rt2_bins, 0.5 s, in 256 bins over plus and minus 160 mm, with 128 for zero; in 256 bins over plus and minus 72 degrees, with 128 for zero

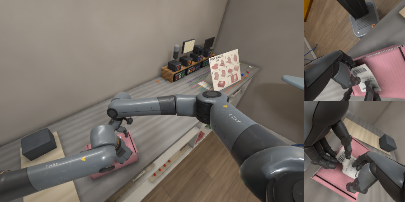R 540 22 898, -2 -28 -96, -11 96 -27, 52, tips 17 13 123, 27 82 125, 6 81 124, -16 81 121. L 472 34 912, 71 7 -70, 59 48 65, 22, tips 17 -28 124, 25 -68 125, 6 -66 124, -14 -66 121. Base. Camera 128 -26 1475, 73 -22 -65, -29 -96 0

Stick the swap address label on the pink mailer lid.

0 128 128 128 128 128 128 100 128 128 128 128 127 127 128 129 128 128 128 128 110 126 131 128 128 128 201 128 128 128 128 130 128 128 128 128 128 128 128 128 128 128
